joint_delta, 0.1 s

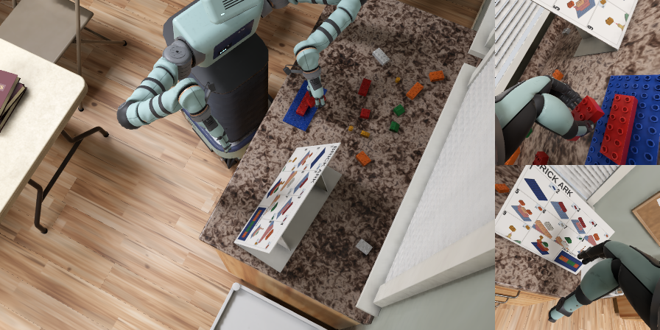R joints 108 90 -43 103 139 -126 85, 476 -315 292, 0 0 -100, 100 0 0, 81, tips 13 -10 103, 18 89 104, 3 90 105. L joints 111 63 -78 123 97 -91 105, 502 85 73, 1 2 -100, -98 19 -1, 26, tips 13 -19 104, 18 -58 105, 3 -58 105. Torso joints 165. Base. Camera 1076 -580 1870, -28 17 -95, 62 78 -5

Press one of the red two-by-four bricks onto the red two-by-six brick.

L549482458527537430662485t501481494i500512497m500508498 B500500500
